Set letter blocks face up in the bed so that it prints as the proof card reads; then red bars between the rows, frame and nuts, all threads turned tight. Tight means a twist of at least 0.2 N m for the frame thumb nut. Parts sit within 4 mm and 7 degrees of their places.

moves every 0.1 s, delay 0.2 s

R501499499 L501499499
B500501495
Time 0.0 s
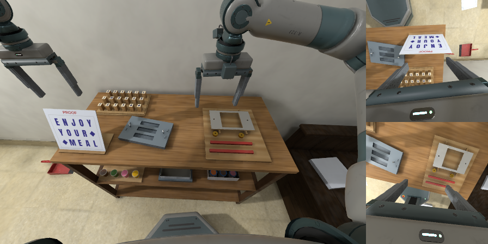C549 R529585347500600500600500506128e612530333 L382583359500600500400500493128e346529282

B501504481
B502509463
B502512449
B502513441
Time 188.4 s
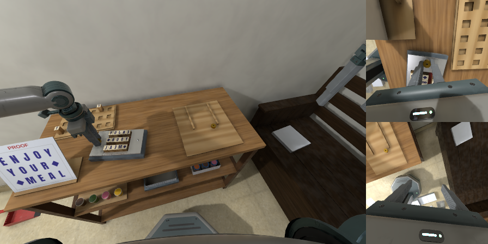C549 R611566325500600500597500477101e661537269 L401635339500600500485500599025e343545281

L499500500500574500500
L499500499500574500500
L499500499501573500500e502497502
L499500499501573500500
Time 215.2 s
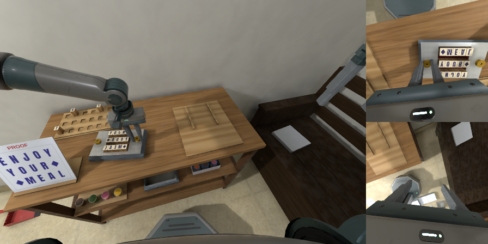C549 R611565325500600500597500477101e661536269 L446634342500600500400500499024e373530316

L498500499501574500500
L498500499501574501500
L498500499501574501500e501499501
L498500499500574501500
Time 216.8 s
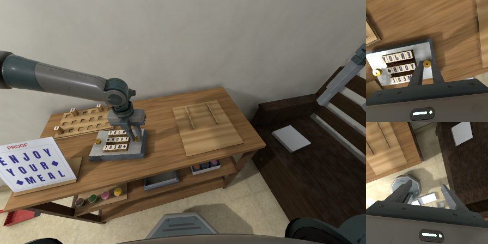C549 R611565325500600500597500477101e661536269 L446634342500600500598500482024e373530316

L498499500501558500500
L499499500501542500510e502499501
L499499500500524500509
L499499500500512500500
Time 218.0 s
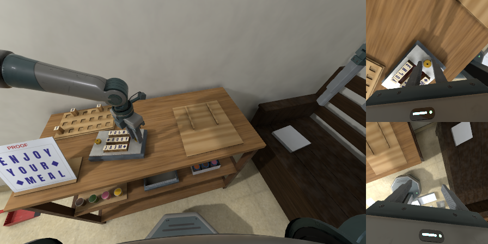C549 R611565325500600500597500477101e661536269 L446634342500600500593500463033e374529316

L499499499500426500500
L499499499500426500500
L499499499500426500500e501501501
L499499499500426500500
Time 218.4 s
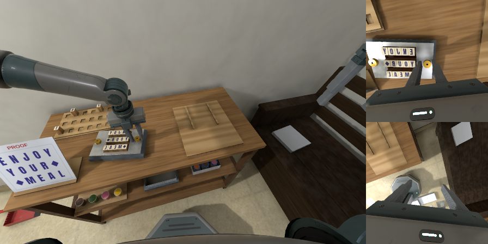C549 R611565325500600500597500477101e661536269 L446634342500600500590500543033e373529316

L499499499500426500500e502498501
L499499499500426500500
L499499499501426500500
L499499499500427500500
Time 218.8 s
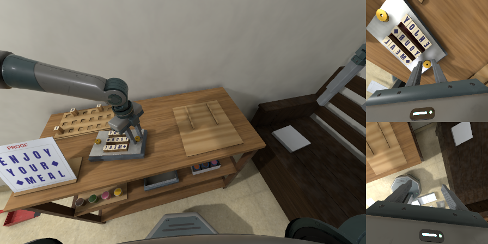C549 R611565325500600500597500477101e661536269 L446634342500600500528500596033e373529316

L499500499500427500500e501500501
L500499499500426499500
L500499499500426500500
L500499499500426500500e500501501
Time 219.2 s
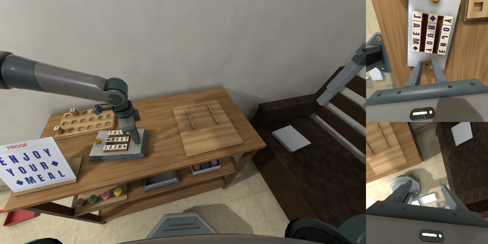C549 R611565325500600500597500477101e661536269 L446634342500600500448500586033e373529316

L499499499500426500500
L499499499501426499500
L499499499501426499500e501500500
L499499499500426499500
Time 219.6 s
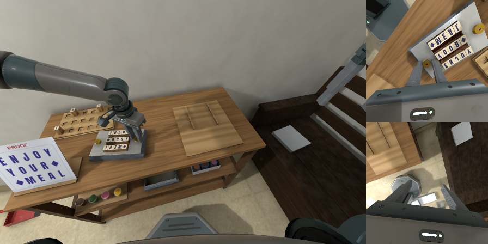C549 R611565325500600500597500477101e661536269 L446634342500600500402500519033e373530316

L499499499500427499500
L500499499500426499500e501502501
L500500499500426500500
L499500499500429500500
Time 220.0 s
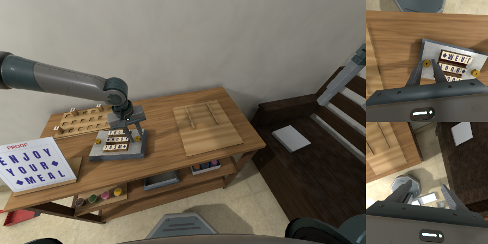C549 R611565325500600500597500477101e661536269 L446633342500600500420500440033e373530316

L499500499500442500500e501501501
L499499499500458499500
L499499499500475499500
hold
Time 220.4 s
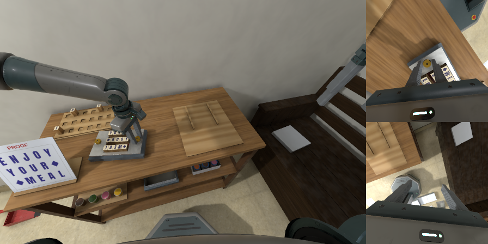C549 R611565325500600500597500477101e661536269 L446634342500600500477500403033e373531316

hold
L499499499500499500488
hold
hold
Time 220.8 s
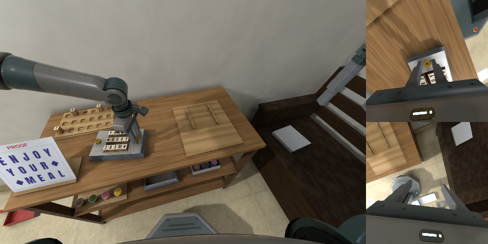C549 R611565325500600500597500477101e661536269 L446633342500600500487500401024e372531316

hold
L499499500501500500496
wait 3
L500499500500524500500
L500500500500547500500e503498502
L500500499500564500500
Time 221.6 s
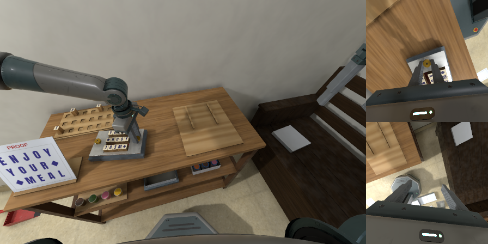C549 R611565325500600500597500477101e661536269 L446633342500600500486500401024e372531316

L499500499500571500500
L499500499500573500500e501501501
L499500499500574500500
L499500499501574500500e502498501
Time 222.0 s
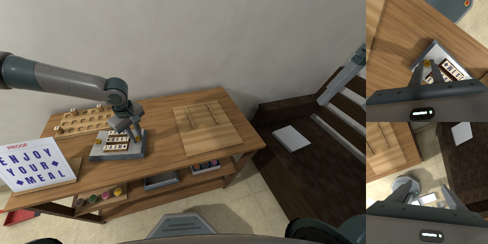C549 R611565325500600500597500477101e661536269 L446633342500600500426500433024e373530316

L499500499501574501500
L499500499501574501500
L498500499500574501500
L498500499500574501500e501500501
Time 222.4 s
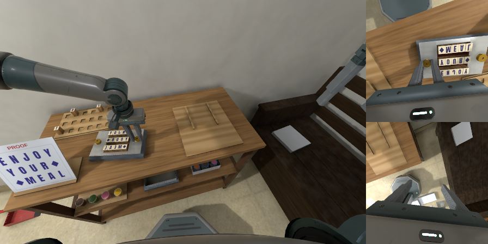C549 R611565325500600500597500477101e661537269 L446634342500600501400500509024e373530316

L498500499500573501500
L498500499500573501500e503498502
L498500499500574501500
L497500499501574501500e502498501
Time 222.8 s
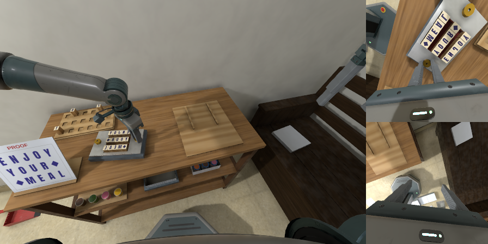C549 R611565325500600500597500477101e661536269 L446634342500600500440500580024e373530316

L497500499501574501500
L497500500501574501500e502497501
L497500500501574501500
L497500500501574501500
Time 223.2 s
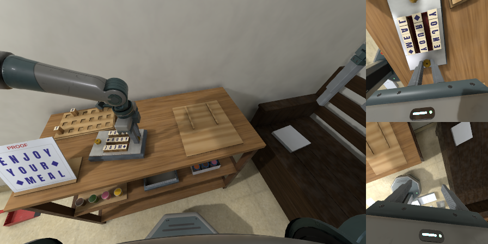C549 R611565325500600500597500477101e661536269 L446634342500600500519500598024e373530316

L497500500501574501500e502499501
L497500500501574501500
L498500501501574501500
L498500501500574501500e502500502
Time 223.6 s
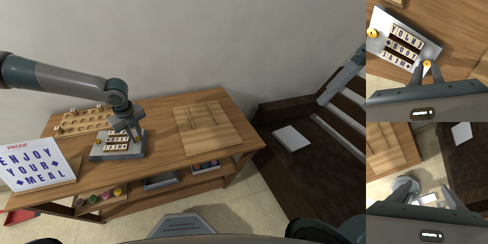C549 R611565325500600500597500477101e661536269 L446634342500600500585500552024e373529316

L498500501500574500500e502498501
L498500501500574500500
L498500501501571500500
L499500501501559500500e502498501
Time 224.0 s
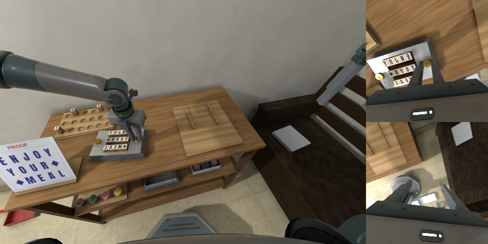C549 R611565325500600500597500477101e661536269 L446634342500600500596500471024e373529316

L499500501501543500510
L499500500501525500509
L499500500501512500500
hold
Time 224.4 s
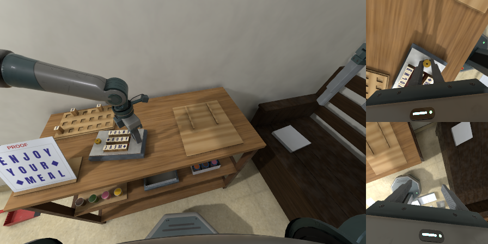C549 R611565325500600500597500477101e661536269 L446634342500600500560500420024e374528316

hold
hold
L499499499500496500500
L499499499500477500500
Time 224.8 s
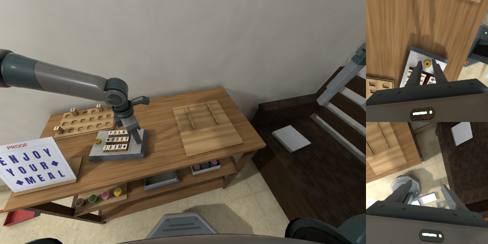C549 R611565325500600500597500477101e661536269 L446634342500600500555500416033e374528316

L499499499500455500500
L499499499500438500500e500503501
L499500499500430499500
L500500499500427499500e502499501
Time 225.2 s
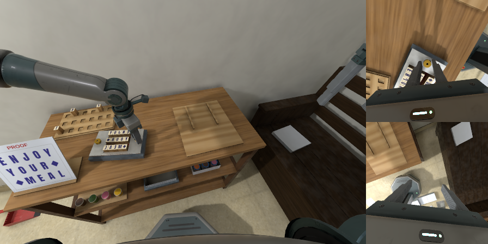C549 R611565325500600500597500477101e661536269 L446634342500600500577500436033e373529316

L500500499500427500500
L499499499500427500500
L499499499500426500500
L499499499501426500500e499501500
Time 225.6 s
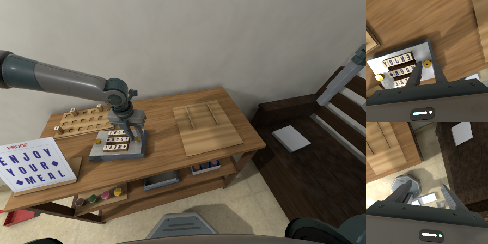C549 R611565325500600500597500477101e661536269 L446634342500600500599500512033e374529316

L499499499500426500500
L499499499500426500500e501500501
L500500499500426500500
L500500499500426500500e500501501
